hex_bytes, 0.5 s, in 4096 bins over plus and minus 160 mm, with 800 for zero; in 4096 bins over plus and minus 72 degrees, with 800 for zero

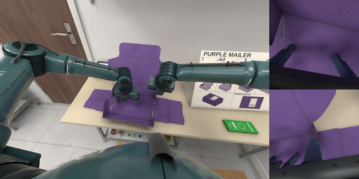R 115 409 386, 0 90 43, 98 8 -17, 0. L -39 487 375, 2 99 12, 98 0 -20, 104. Base. Head 11 46. Camera 503, 0 72 70, 100 0 0

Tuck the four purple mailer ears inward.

7AD7F78158028077FCFF48008008008008008000D0800800800800800
